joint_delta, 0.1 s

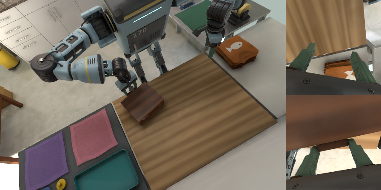R joints 134 63 -125 138 85 -73 61, 333 -267 93, 1 -1 -100, 21 -98 1, 60. L joints 136 43 -108 116 -74 82 -51, 429 181 200, 0 0 -100, -86 50 0, 72. Torso joints 447. Base. Camera 816 -292 817, -49 8 -87, 48 86 -19

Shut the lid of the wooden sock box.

R474503520498491491500497 L505498492500502494498500
